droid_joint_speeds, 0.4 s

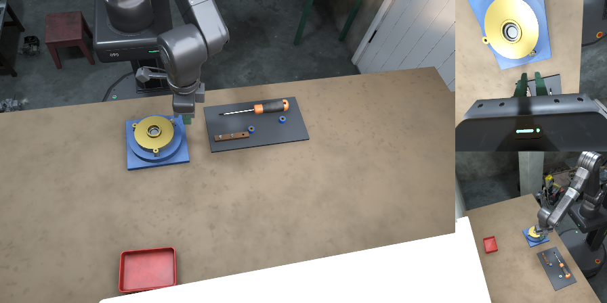R joints -24 38 90 0 52 123, 527 136 87, 0 0 -100, -99 16 0, 15. Torso joints 420. Base. Camera 986 120 750, -46 13 -88, 18 98 6

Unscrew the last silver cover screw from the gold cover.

[0.16, -0.07, 0.16, 0.01, -0.10, 1.51, 0.86, 0.000, 0.000, 0.000, 0.000]
